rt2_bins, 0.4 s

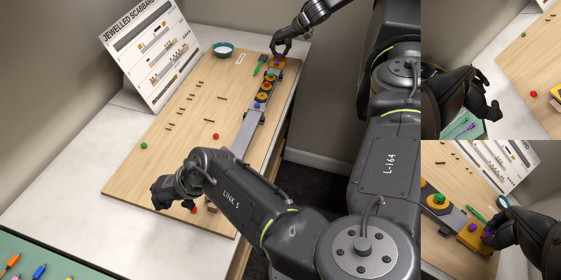R 373 -391 79, 3 -3 -100, 100 1 3, 11, tips 13 26 104, 20 49 105, 5 51 106, -8 35 47, -18 35 43. L 432 358 129, 0 0 -100, -100 -1 0, 22, tips 14 -15 90, 13 -64 91, 5 -36 62, -8 -34 55, -17 -33 50. Base. Camera 190 703 744, 28 -64 -71, -93 -37 -3

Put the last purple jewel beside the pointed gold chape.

0 128 129 120 126 127 128 255 128 128 128 128 128 128 128 128 128 128 128 128 128 128 128 128 128 128 128 128 128 185 128 128 128 128 128 128 128 128 128 128 128 128 128 128 128 128 128 128
